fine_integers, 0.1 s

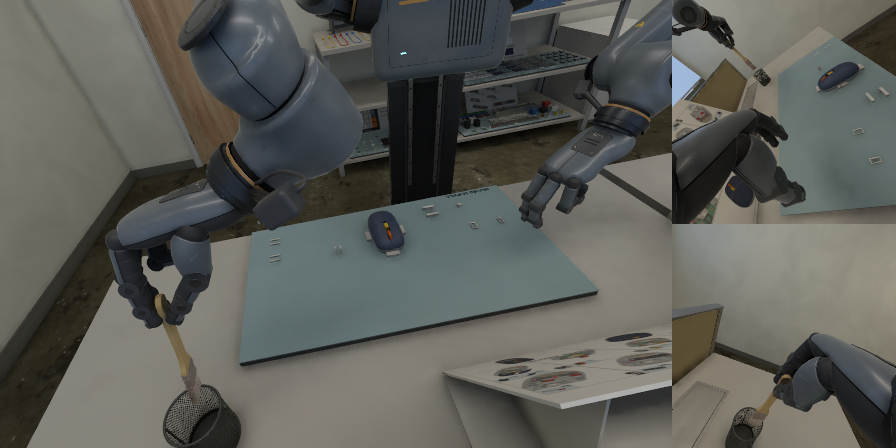R 742 -352 1026, 29 -30 -91, 4 -94 33, 0, tips 17 37 123, 24 52 125, 6 54 125, -14 43 56. L 451 140 884, 0 0 -100, -49 87 0, 70, tips 17 -4 124, 28 -90 125, 6 -90 124, -13 -40 67. Base. Camera 914 -142 1259, -76 -14 -63, -7 99 -14
74199,-35168,102577,27848,1242,4063,0,1694,3693,12319,2395,5239,12484,560,5387,12479,-1358,4305,5631,45094,14024,88445,-8014,30332,-16,6998,1691,-367,12387,2750,-8991,12467,560,-9039,12449,-1311,-4037,6679,0,0,0

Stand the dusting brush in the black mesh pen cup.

75028,-35324,101561,27809,1310,4226,0,2105,6097,11314,2296,3699,11784,560,4479,12042,-1350,4313,5632,45031,14020,88470,-8009,30328,-24,7000,1682,-379,12389,2715,-9012,12464,560,-9116,12530,-1317,-4036,6689,2,0,-4
